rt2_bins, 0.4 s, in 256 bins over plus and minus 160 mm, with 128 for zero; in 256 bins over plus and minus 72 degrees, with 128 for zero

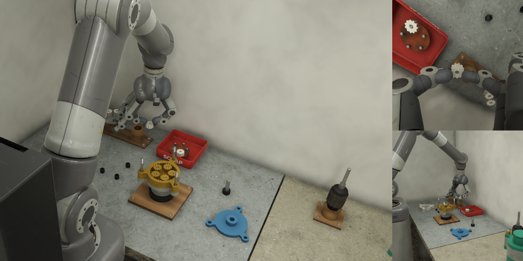R 572 86 102, -1 1 -100, -56 83 2, 14, tips 0 -20 158, 30 102 174, 0 17 160, -30 96 176. Camera -376 -415 853, 77 28 -58, 41 -90 11

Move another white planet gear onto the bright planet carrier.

0 127 210 126 128 128 114 255 128 128 128 128 128 128 128 128 128 128 128 128
